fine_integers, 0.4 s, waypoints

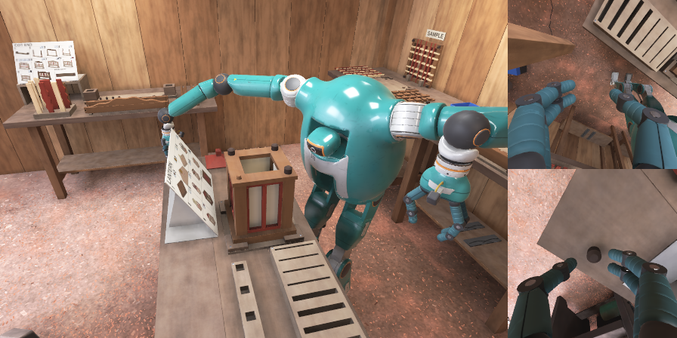R 415 -677 1, 0 0 -100, -19 98 0, 45, tips 0 -32 145, 12 31 146, -12 31 146. L 352 441 291, -1 0 -100, 1 -100 0, 49, tips 0 34 145, 12 -33 146, -12 -32 146. Base. Camera 989 567 766, -56 -63 -53, -75 67 -1
41457,-67686,133,2985,-31254,-21,4524,0,-3155,14502,1151,3096,14649,-1152,3061,14624,35161,44055,29141,-31407,-209,105,4936,0,3394,14529,1152,-3263,14614,-1151,-3239,14633,0,0,0

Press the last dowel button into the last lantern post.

41583,-67649,-562,2985,-31254,-21,4137,0,-2855,14502,1152,2696,14650,-1151,2661,14624,35188,44037,29153,-31405,-208,107,4942,0,3372,14535,1152,-3245,14604,-1151,-3310,14620,3,4,2
